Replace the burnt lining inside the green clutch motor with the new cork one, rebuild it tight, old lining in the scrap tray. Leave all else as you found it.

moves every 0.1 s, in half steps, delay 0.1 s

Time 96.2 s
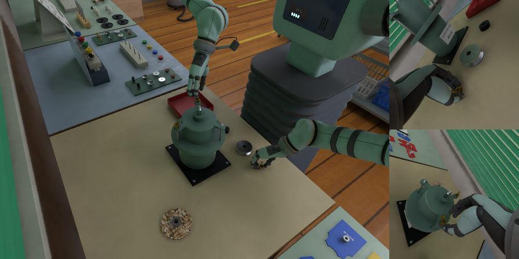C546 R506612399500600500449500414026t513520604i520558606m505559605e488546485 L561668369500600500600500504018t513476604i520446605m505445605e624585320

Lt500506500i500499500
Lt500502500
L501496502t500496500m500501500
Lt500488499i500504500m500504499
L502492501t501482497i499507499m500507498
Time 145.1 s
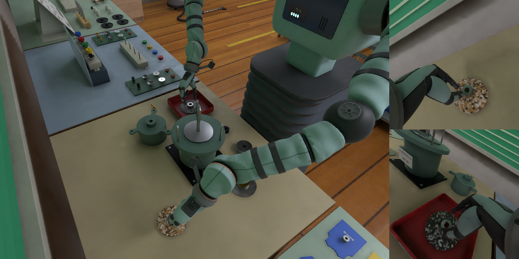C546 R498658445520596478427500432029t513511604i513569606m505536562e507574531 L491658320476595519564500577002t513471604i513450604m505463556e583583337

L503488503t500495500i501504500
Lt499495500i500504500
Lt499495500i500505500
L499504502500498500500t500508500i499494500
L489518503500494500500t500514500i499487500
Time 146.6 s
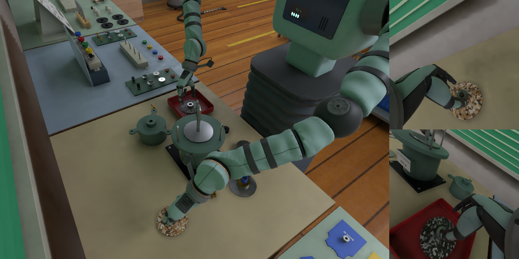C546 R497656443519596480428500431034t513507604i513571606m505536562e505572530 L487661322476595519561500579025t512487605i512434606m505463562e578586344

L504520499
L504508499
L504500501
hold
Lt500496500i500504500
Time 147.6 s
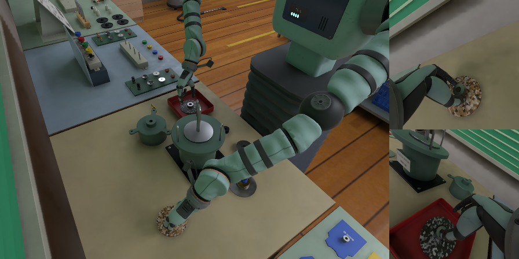C546 R497656443519596480428500431034t513507604i513571606m505536562e505572530 L488667321476595519561500579015t512480605i513441606m505463562e574589351

Lt500499500i500503500
Lt501495499i501505499m500500499
Lt501491497i501509497m500500497
Lt501489497i501511497
Lt501489497i502510497m500500497
Lt501495499i501505499m500500497
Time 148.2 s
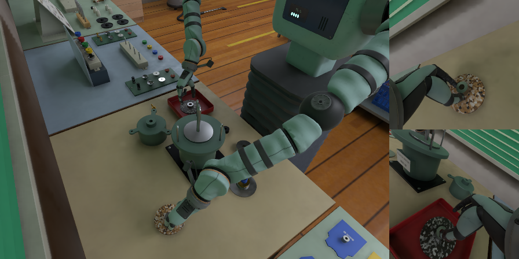C546 R497656443519596480428500431034t513507604i513571606m505536562e505572530 L488667321475595519561500579005t513473603i513449604m505463560e574589351

Lt500502501i500499501
Lm500500497
Lt499502501
Lt500499500i500501500
Lt500499501i500500501m500500506
Lt500498501i500501501
Li500501501
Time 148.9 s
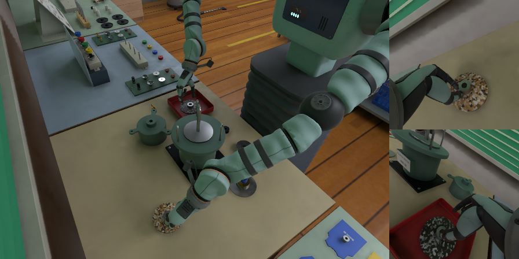C546 R497656443519596480428500431034t513507604i513571606m505536562e505572530 L488667321475595519561500579000t513470603i514452604m506463557e574589351

Lt500497500i500504500
Lt500496500i500504500
L504494501t500503500i500498500
L504486501t500510500i499489500
L504478501t500516500i499483500
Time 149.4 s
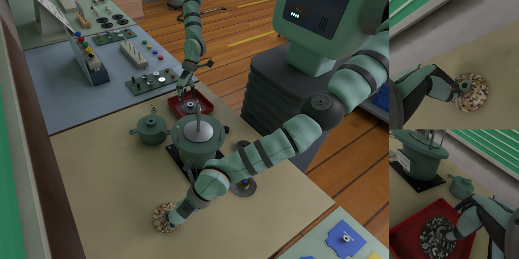C546 R497656443519596480428500431034t513507604i513571606m505536562e505572530 L488667321475595519561500579000t513468604i514455605m506463562e575589350

L499474504t500516500i499483500
L494474508500500500500
L491482511i500494500
L489492512
L494496508
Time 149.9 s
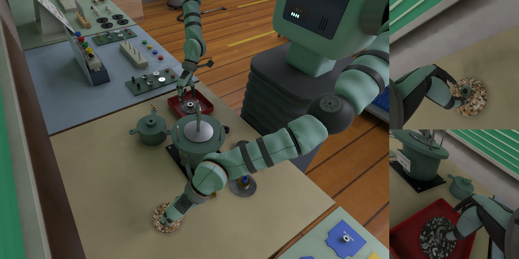C546 R497656443519596480428500431034t513507604i513571606m505536562e505572530 L486662323476595519561500579024t513486604i513435605m506463562e576586347

hold
hold
hold
R502494499 L504494499
Re496502501 Le504500484
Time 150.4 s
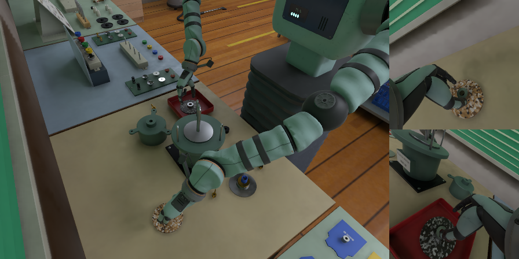C546 R497656443519596480428500431034t513507604i513571606m505536562e505572530 L485662324476595519561500579025t513487604i513435606m506463562e574586348

Re494506502 Le511506467
Re492508502 Le513516460
Re491506505 Le514516462
R502496499e493508504 Le511516467
Re494508502 L504496501e509514474
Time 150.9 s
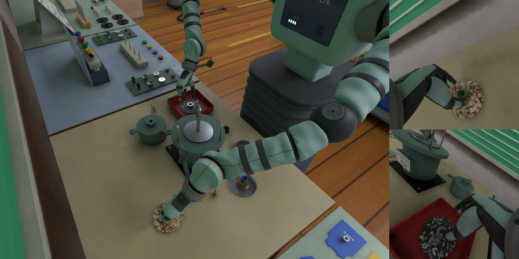C546 R497656443519596480427500431034t513507604i513571606m505536562e504574531 L484662324476595519561500579025t513487604i513434606m506463562e577589341

R504498501e494506502 Le504512484
Re498506499 L502496501
hold
hold
hold
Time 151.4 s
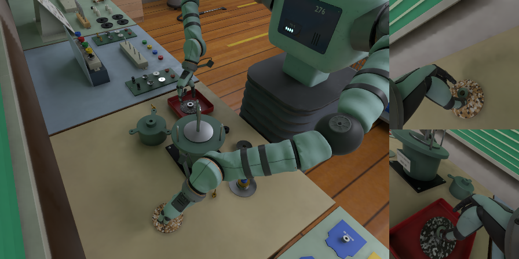C546 R497656443519596480427500431034t513507604i513571606m505536562e503575531 L485661323476595519561500579025t513487604i513434606m506463562e579591336

R502498499
hold
L501510504
L500526506
L501528504
L501520502
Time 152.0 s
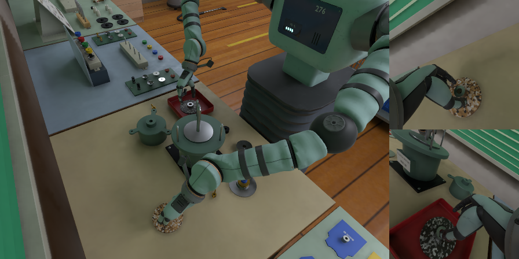C546 R497656443519596480428500431034t513507604i513571606m505536562e503575531 L484665324476595519561500579025t513487604i513434606m506463562e578593338

L502510499
hold
hold
hold
L504500501
L504496501t500497501i500503500
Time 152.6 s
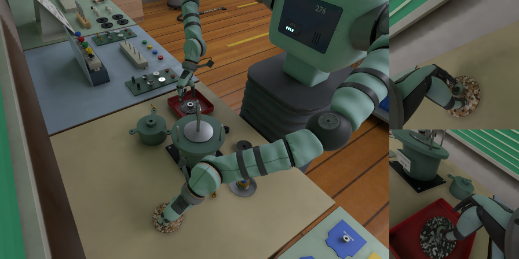C546 R497656443519596480428500431034t513507604i513571606m505536562e503575531 L484667324476595519561500579025t513487604i513434605m506463562e576594341

L504496501t500495500i500505500
Li500505500
Lt500494500i500505500
Lt500497499i500503499
Lt500493499i500507499m500500498
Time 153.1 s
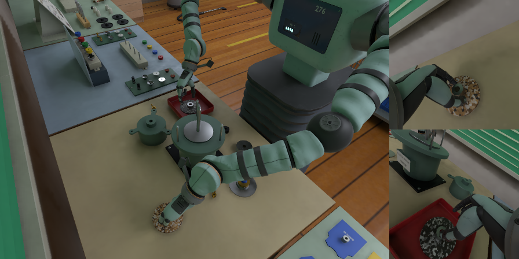C546 R497656443519596480428500431034t513507604i513571606m505536562e503575531 L484667324476595519561500579018t513482604i513439606m506463562e577594340

Lt500493499i501507499m500500497
hold
Li501506499m500500497
Lt500494499
Lt500495499i500505499m500500497
hold
Lt500493499i500506499m500500498
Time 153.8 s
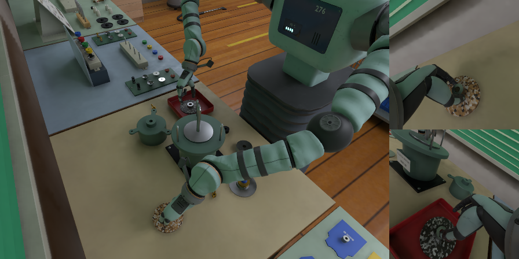C546 R497656443519596480428500431034t513507604i513571606m505536562e503575531 L484667324476595519561500579013t513479604i513443605m506463557e577594340

L502494501i500507499m500500498
L502484501i501508498
L504474499t501493498m500500498
L504472499t501492498i501508498
L504474501
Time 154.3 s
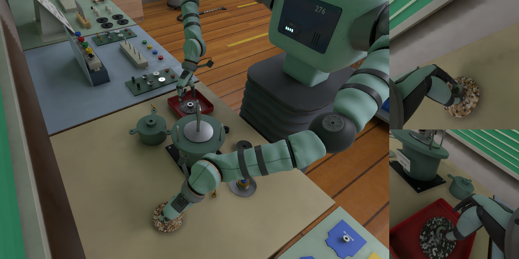C546 R497656443519596480428500431034t513507604i513571606m505536562e503575531 L484664324476595519561500579012t513478604i513444605m506463554e578593338

hold
hold
L502496499
hold
R499494498 L502492501
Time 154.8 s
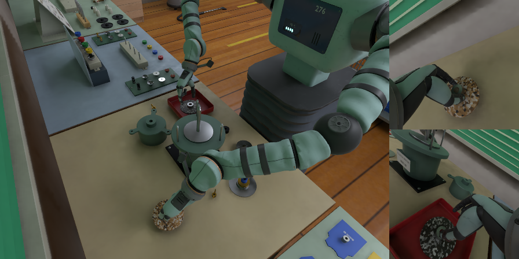C546 R497656443519596480428500431034t513507604i513571606m505536562e503575531 L484661324476595519561500579012t513478604i513444605m506463553e579592337

R489478485504496505500 L506476505500504500500
R477460467509492510500 L507456508500508500500
R466442450513490515500 L510436518500512500500e515462468
R456430438516488518500 L513420529500516500500e519452461
R454426437518488518500 L519412542502518499500e524452461
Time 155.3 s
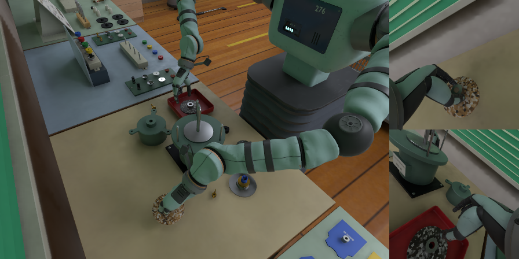C546 R491648437513598486431499428034t513507604i513571606m505536562e499571525 L485653327477595520566500575012t513478604i513444605m506463553e581587332

R457432442515488516500 L523412549502518499500e524456468
R467444454512490513500 L525412555500520500500e519454473
R480462468507494510500 L526416559500520500500
R492480486 L525420563502520499500
R498492499501500502500 L526422565501520498500
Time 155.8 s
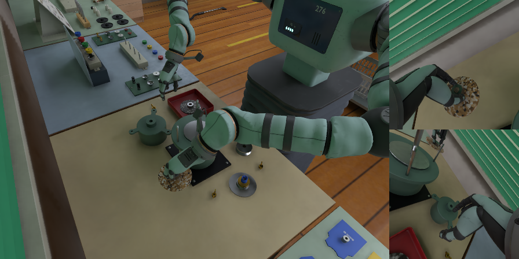C546 R480633423501600500438500421034t513507604i513571606m505536562e491562511 L490630340480595523578501563012t513478604i513444605m506463553e588574323

R501496502 L527424567501518498500
L528426571502518499500
L528428573502520499500
L529434575502520499500
L532440578502520499500
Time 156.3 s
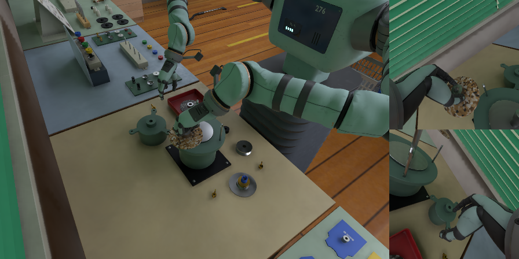C546 R480632423500600500438500421034t513507604i513571606m505536562e491561511 L498610359485595527588500548012t513478604i513444605m506463553e589564320

L533448580500520500500
L528468573500516500500
L525492561501514498500
L516514539501512498500e491504505
L508524519502508499500
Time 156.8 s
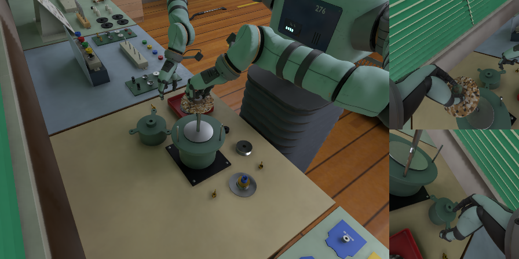C546 R480632423500600500438500421034t513507604i513571606m505536562e491561511 L505601378490595528594500533012t513478604i513444605m506463553e586558322

L506516506
L504504501
hold
hold
hold
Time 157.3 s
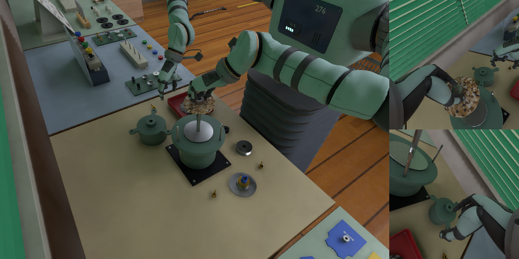C546 R480632423500600500438500421034t513507604i513571606m505536562e491561511 L506604381491595530595500530012t513478604i513444605m506463553e586560322

hold
hold
L502498499
hold
L502496499
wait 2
R502500499 L502498501
Re500498494 L502500501e501500502
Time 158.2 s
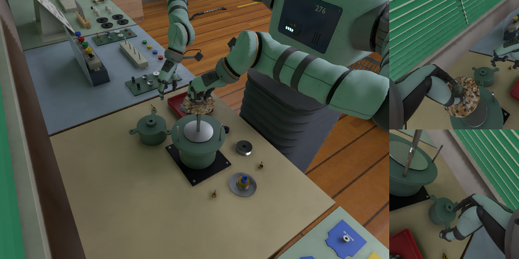C546 R480632423500600500438500421034t513507604i513571606m505536562e491561511 L506604381491595530595500530012t513478604i513444605m506463553e586560322

Re502492493 Le501494504
Re502488493 Le504490505
Re504490493 Le504490507
Re504490493 Le504490507
R502498501e502490493 L504498499e504492505
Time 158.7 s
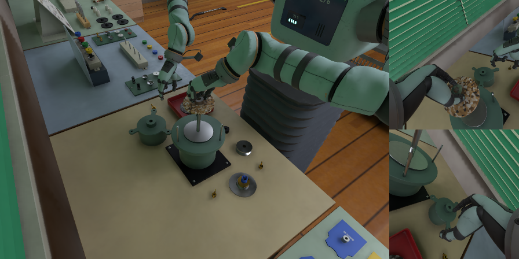C546 R480632423500600500438500421034t513507604i513571606m505536562e492559510 L506604381491595530595500530012t513478604i513444605m506463553e586558323

R502498501e503494495 L502498499e501496504
R502496499
hold
hold
Lt499492498m500499500
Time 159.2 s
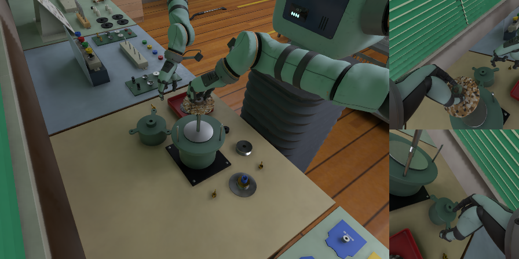C546 R480633423500600500438500421034t513507604i513571606m505536562e492557509 L506605381491595530595499530012t513478604i513444605m506463553e587556324

hold
L504496501
L506500500497500503500
L508506500494500506500
L506518500495500506500
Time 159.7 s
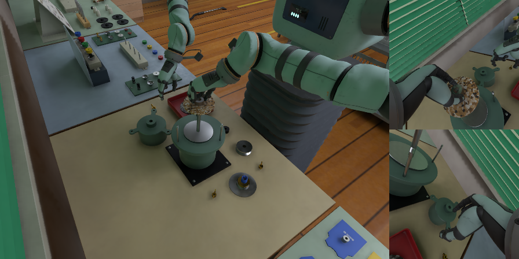C546 R480632423500600500438500421034t513507604i513571606m505536562e492557509 L506605381490595528595501530012t512478604i513444605m506462553e587556324

L504530501
L504540499
L502542499t502492498
L502542499
L504542501
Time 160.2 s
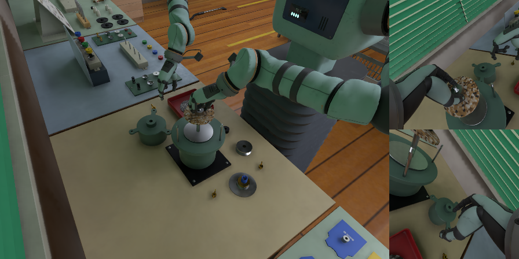C546 R480632423500600500438500421034t513507604i513571606m505536562e492557509 L506616381488596527595503530012t512478604i513444605m506462553e588564325

L504542499
L502542499
L502540501
L502540499
L502532501e500518506
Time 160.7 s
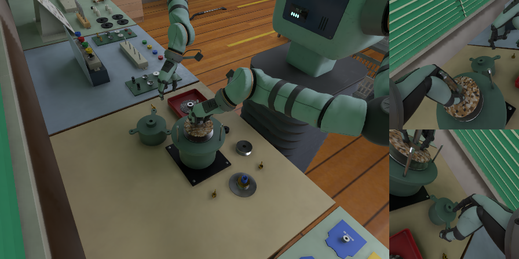C546 R480632423500600500438500421034t513507604i513571606m505536562e492557509 L506628381488596527595503530012t513478604i513444605m506462553e589572327

L502520501e499510504
L502510499e501506502
hold
hold
hold
hold
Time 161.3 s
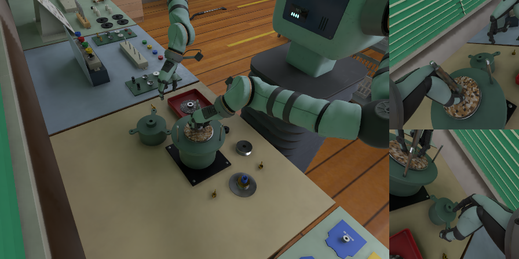C546 R480632423500600500438500421034t513507604i513571606m505536562e492557509 L506633381488596527595503530012t513478604i513444605m506462553e589575328

Rt500498500i501502500m500500502
Rt500494501i502508501m499503516
Rt500488500i505513500m499519535
Rt500485499i505514499m500538538
Rt500488498i505510498m501546527
Rm501536510
Rm501522501 Lt499492498
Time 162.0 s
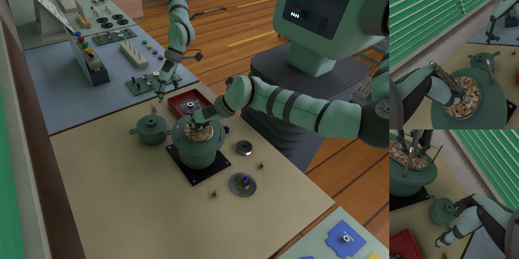C546 R480632423500600500438500421073t512492604i518587605m505568604e492557509 L506633380488596527595504530012t513478604i513444605m506462553e589575328

hold
Rm500504500
R499502496500498500500t500509501i500496501m500494500 Lt500496499i501505499
R487510483500496500500t500515501i500490501m500487500 Lt500499500i500501500
R474520468501496502500t500516501i500487501m500488500 Lt500501500i500499500
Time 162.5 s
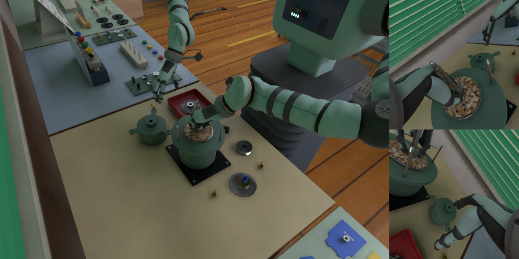C546 R479633422500600500439500421081t512491603i520588605m505588605e492558508 L506633381488596527595503530012t513478604i513444605m506462553e589575328

R463530455501494502500t500506500i500489500m500489500 L502496501t500502500i500499500
R457534448500492500500t500505500i500497500m500495500 Lt500502500i500498500
R456534451500492500500i500496500m500495500 L502496499t500503500i500498500
R462530457499492502500t500505500i501500500m500499500 L504486499t500507500i500493500m500501503
R474520468t500508500i500497500m500498500 L504462501m500501505
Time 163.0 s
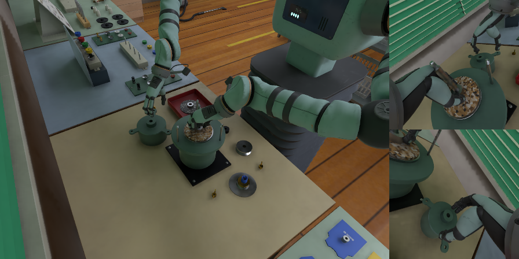C546 R469642411501600501444501417056t513506604i520575606m505573605e490563495 L506633380488596527595503530016t513480604i513441605m506462553e589575328

R484510482t501500500 L503440503i500495500m500501506
R494502494500498500500t500498500 L503428503m500500505
L502424501m500500504
R502496499 L502424501e495446489
L502428499t500504500i500496500e495446491
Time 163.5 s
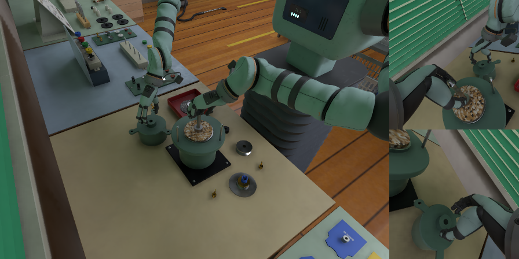C546 R464645406500600500447501415051t513508604i520572606m505572605e490565489 L507617381488596527595504530025t513486604i513435605m506463561e588566325

L506436498t500508500i500493500
L516456491500502500500
L532488476i500496500
L549518462502502499500
L561544452502504499500
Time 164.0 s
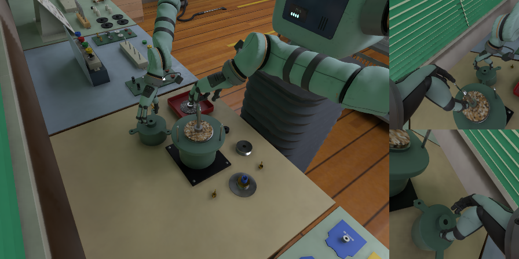C546 R464645406500600500447500415052t513507604i520572606m505572605e490565488 L510605378488596527596504529035t513493604i513428605m506463562e592557321

L564560449502504499500
L562570450501504498500
L559574453501504498500
L556576456502504499500
L554578458502504499500
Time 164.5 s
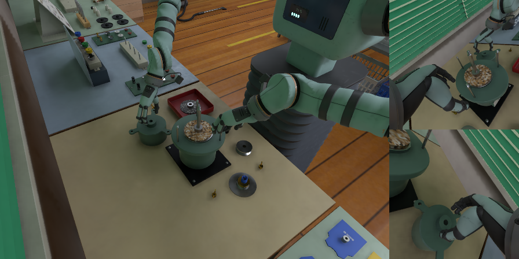C546 R464645405500600500447500416052t513507604i520572606m505572605e490565488 L526622364490595529597502526036t513494604i512428605m506463562e612564315

L552580459501504498500
L549580462501504498500e538520501
L544582466502502499500e530522503
L536574472502502499500e519526507
L523556485e509526508
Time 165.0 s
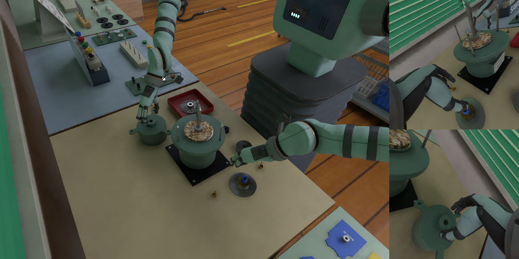C546 R464645405500600500447500416052t513507604i520572606m505572605e490565488 L540645353492595531597501522036t513494604i512428605m506463562e625571315

L511536495500502500500e498520507
L504516501e497512505
hold
hold
hold
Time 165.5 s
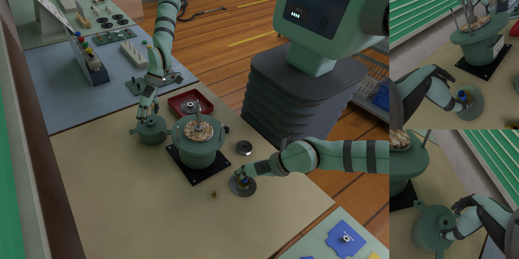C546 R464645406500600500447500416052t513507604i520572606m505572605e490565488 L543654351493595532598501521036t513494604i512428605m506463562e627575316

hold
hold
R501496504 L499496502
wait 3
L501514504
L502532506
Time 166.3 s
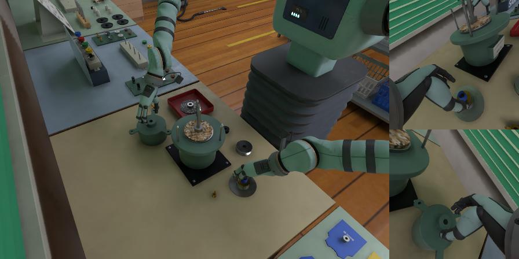C546 R464645406500600500446500416052t513507604i520572606m505572605e490565489 L542654351493595532598501521036t513494604i512428605m506463562e627575316

L502544506
R501498502 L502546501
L502536501
L501522502
hold
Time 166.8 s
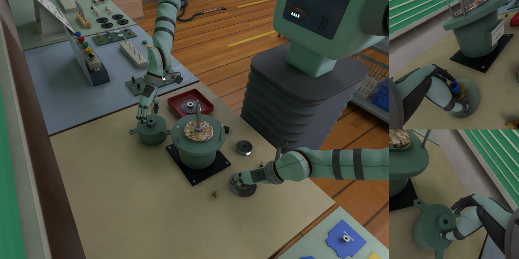C546 R464645406500600500447500416052t513507604i520572606m505572605e490565489 L542666351493595532598501521036t513494604i512428605m506463562e626583319

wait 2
L502498501t500496500i500502500
Lt500493500i500504500
Li500504500
Lt500495500i500505500
Lt500499500i500501500
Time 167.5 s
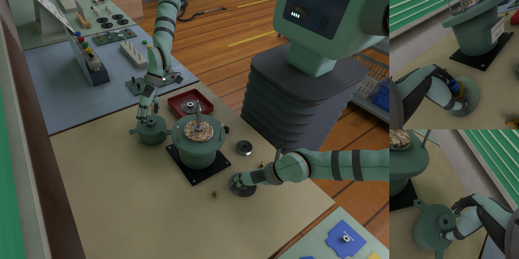C546 R464645406500600500447500416052t513507604i520572606m505572605e490565489 L543667352493595532598501521029t513489604i513431605m506463562e626584320

Lt500495500i500506500m500500499
Lt500500501i500502500m500500501
Lt500496500i501506499m499500500
Lt499500500i500500499m500500501
Li500499500
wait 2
